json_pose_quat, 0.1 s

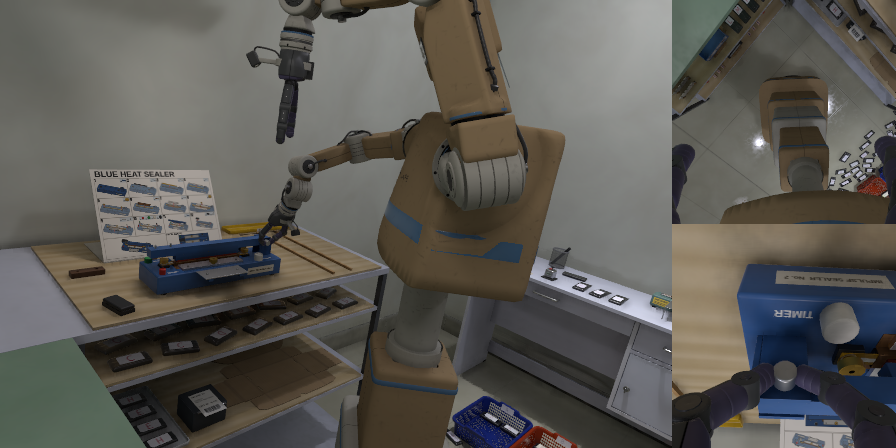R 420 -514 122, 36 -36 -86, 71 70 0, 11, tips 0 -13 145, 0 14 146. L 340 59 526, 0 0 -100, 0 -100 0, 126, tips 0 75 146, 0 -74 147. Base. Camera 241 952 600, -2 -97 -25, -99 -2 15
{"right": {"position": [0.420, -0.514, 0.122], "rotation": [0.242, 0.372, 0.891, -0.100], "gripper": 0.011, "thumb": [0.000, -0.013, 0.145], "index": [0.000, 0.014, 0.146]}, "left": {"position": [0.340, 0.059, 0.526], "rotation": [0.001, -1.000, 0.000, 0.001], "gripper": 0.126, "thumb": [0.000, 0.075, 0.146], "index": [0.000, -0.074, 0.147]}, "base": [0.000, 0.000, 0.000]}

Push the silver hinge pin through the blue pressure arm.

{"right": {"position": [0.422, -0.517, 0.122], "rotation": [0.243, 0.371, 0.891, -0.101], "gripper": 0.000, "thumb": [0.000, 0.011, 0.133], "index": [0.000, -0.023, 0.123]}}
